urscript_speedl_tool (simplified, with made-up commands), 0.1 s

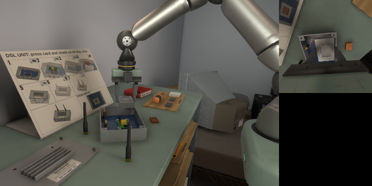R -45 231 714, 0 100 0, 98 0 21, 57. Base. Camera 322, 1 28 96, 100 -4 0

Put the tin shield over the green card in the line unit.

speedl(in_tool([-0.211, -0.046, 0.015, 0.00, 0.00, 0.00]), a=5)
rq_move(146)
set_base([0.000, 0.000, 0.00])
